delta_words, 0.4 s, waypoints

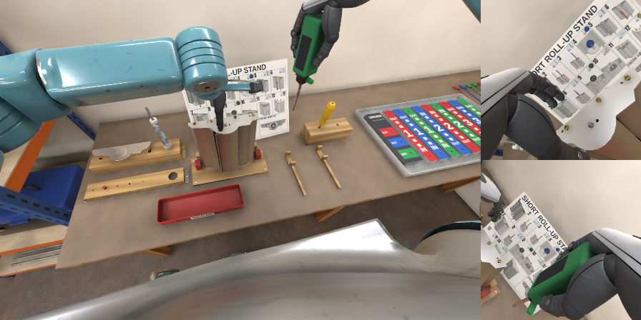R 145 195 398, 0 100 0, -53 0 85, 36, tips 15 20 124, 23 70 125, 6 71 125. L -61 332 367, 0 100 2, 20 2 -98, 79, tips 15 0 124, 24 -94 125, 6 -94 125. Base. Camera 623, 0 84 55, 100 0 0

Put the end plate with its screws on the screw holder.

R up 1 close 15t503532491i499484496m499485495 L right 20 down 34 away 4 tipaway 0 open 1t500501500i500500500m500500500 B500500500
